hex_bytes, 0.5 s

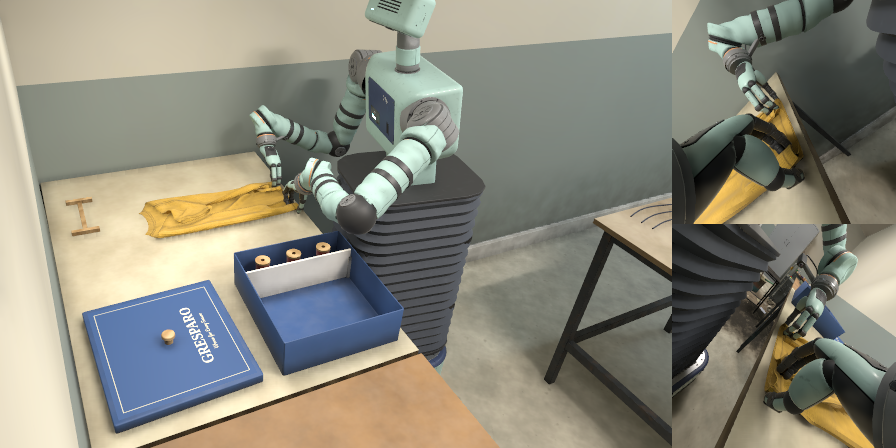R -119 907 1593, 5 99 -15, 29 -15 -94, 29, tips 12 18 104, 18 61 105, 4 60 105. L -48 909 1463, -6 100 7, 60 9 -79, 30, tips 13 -18 104, 18 -61 105, 4 -61 105. Base. Camera 923, 5 55 83, 100 -8 0

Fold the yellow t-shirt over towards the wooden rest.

801806808800800800DE680B8797E680078D7EF8007C67F47FA7EF80B800800800AC07F27FA8017FD8127FD8058187FE800800800
